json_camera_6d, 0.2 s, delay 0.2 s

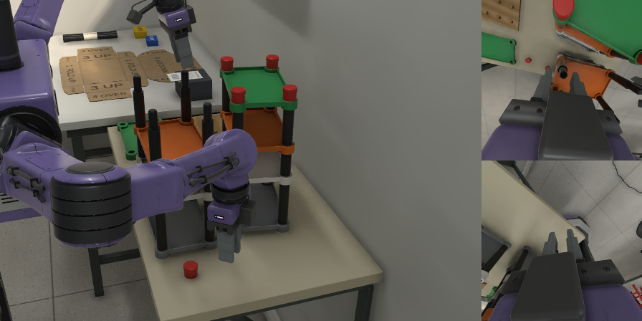R -21 170 1073, -1 87 49, -36 45 -82, 22. L -131 -235 1312, 18 82 54, 37 45 -81, 38. Base. Camera 821, 1 -87 -49
{"right": {"position": [-0.021, 0.170, 1.073], "rotation": [0.933, 0.184, -0.310, -0.360, 0.449, -0.818], "gripper": 0.022}, "left": {"position": [-0.131, -0.235, 1.312], "rotation": [0.911, -0.348, 0.221, 0.369, 0.449, -0.814], "gripper": 0.038}, "base": [0.000, 0.000, 0.000]}

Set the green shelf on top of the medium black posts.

{"right": {"position": [-0.021, 0.170, 1.073], "rotation": [0.933, 0.184, -0.310, -0.360, 0.449, -0.818], "gripper": 0.022}, "left": {"position": [-0.148, -0.256, 1.368], "rotation": [0.977, -0.210, 0.022, 0.126, 0.500, -0.857], "gripper": 0.038}, "base": [0.000, 0.000, 0.000]}
